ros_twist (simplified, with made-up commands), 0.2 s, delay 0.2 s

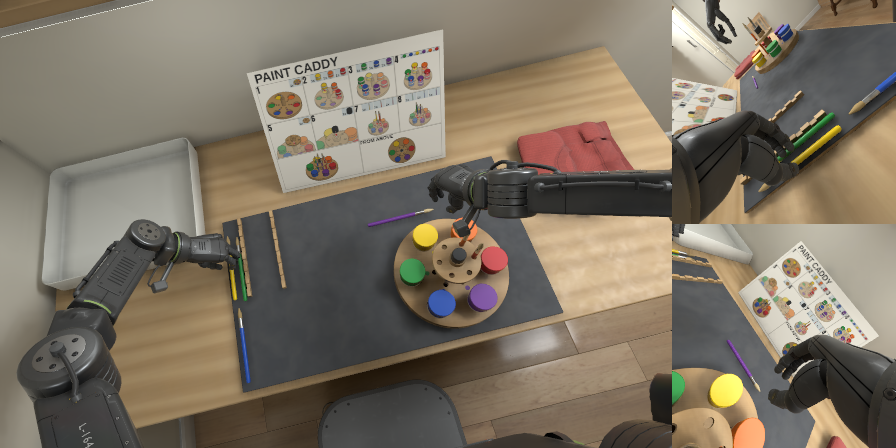R 504 -208 176, 0 0 -100, 94 34 0, 20, tips 12 23 104, 20 56 106, 6 56 105, -8 33 55, -18 32 50. L 538 273 45, 0 -1 -100, 0 100 -1, 15, tips 13 -26 105, 20 -53 106, 5 -53 105, -9 -34 55, -18 -32 50. Base. Camera 195 10 894, 40 0 -91, -22 -97 -9

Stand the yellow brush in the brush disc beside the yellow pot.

right_twist: {linear: {x: 0.000, y: 0.000, z: 0.000}, angular: {x: 0.00, y: 0.00, z: 0.00}}
right_gripper: {position: 0.021}
right_thumb: {thumb_x: 0.000, thumb_y: 0.000, thumb_z: 0.000}
right_index: {index_x: 0.000, index_y: 0.000, index_z: 0.000}
right_middle: {middle_x: 0.000, middle_y: 0.000, middle_z: 0.000}
right_ring: {ring_x: 0.000, ring_y: 0.000, ring_z: 0.000}
right_little: {little_x: 0.000, little_y: 0.000, little_z: 0.000}
left_twist: {linear: {x: 0.003, y: 0.000, z: -0.007}, angular: {x: 0.00, y: 0.00, z: 0.00}}
left_gripper: {position: 0.014}
left_thumb: {thumb_x: 0.000, thumb_y: 0.000, thumb_z: 0.000}
left_index: {index_x: 0.000, index_y: 0.000, index_z: 0.000}
left_middle: {middle_x: 0.000, middle_y: 0.000, middle_z: 0.000}
left_ring: {ring_x: 0.000, ring_y: 0.000, ring_z: 0.000}
left_little: {little_x: 0.000, little_y: 0.000, little_z: 0.000}
cmd_vel: {linear: {x: 0.000, y: 0.000}, angular: {z: 0.00}}
